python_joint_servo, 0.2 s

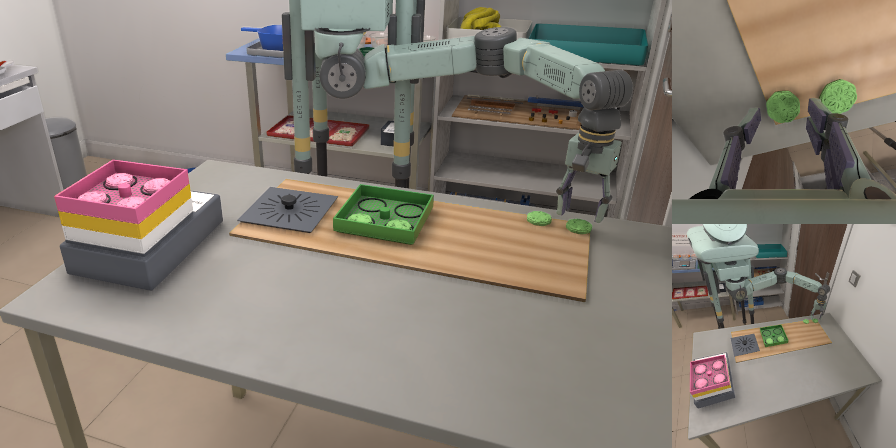R joints -97 99 92 73 81 91 53, 533 536 54, 0 0 -100, -48 -88 0, 60. Torso joints 617. Base. Camera 1719 247 656, -86 -16 -49, -17 99 -2
arm.servo_j([-1.689, 1.723, 1.602, 1.270, 1.414, 1.588, 0.917])
arm.gripper.move(0.060)
torso.move(0.617)
base.move(0.000, 0.000, 0.000)

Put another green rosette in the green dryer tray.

arm.servo_j([-1.685, 1.716, 1.609, 1.266, 1.420, 1.582, 0.907])
